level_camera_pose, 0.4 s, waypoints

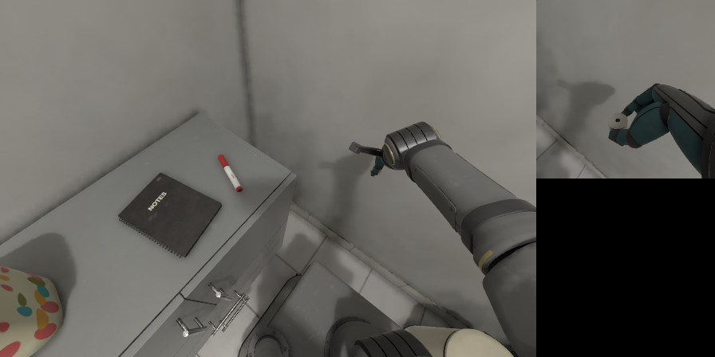R 285 445 321, 0 100 0, 60 0 80, 12, tips 13 21 105, 13 54 105, 6 37 53. Base. Head 40 57. Camera 1296, 0 84 54, 100 0 0
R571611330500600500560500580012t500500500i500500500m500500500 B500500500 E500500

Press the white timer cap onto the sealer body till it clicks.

R571600330500600500560500580000t501512497i502488497 B501501500 E499500
